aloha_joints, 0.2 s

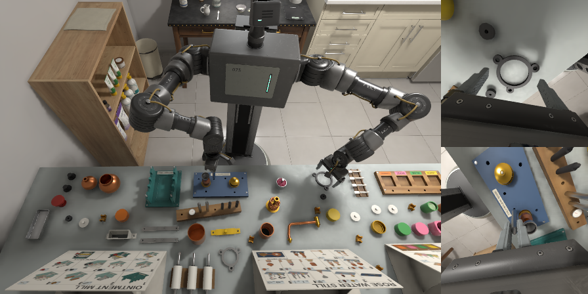R joints 101 16 -113 122 -68 -1 110, 416 -125 138, 0 0 -100, 99 -12 0, 13. L joints 89 70 -120 123 -64 -17 87, 344 433 45, 0 0 -100, -80 -60 0, 104. Torso joints 727. Base. Camera 911 -43 1090, -54 -6 -84, -12 99 1
[1.560, 1.214, -2.099, 2.153, -1.112, -0.290, 1.519, 0.94, 1.768, 0.288, -1.973, 2.126, -1.179, -0.015, 1.922, 0.12, 0.727, 0.000, 0.000, 0.000]

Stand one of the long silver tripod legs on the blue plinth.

[1.560, 1.214, -2.099, 2.153, -1.112, -0.290, 1.519, 0.94, 1.747, 0.283, -1.982, 2.114, -1.176, -0.035, 1.914, 0.00, 0.727, 0.000, 0.000, 0.000]
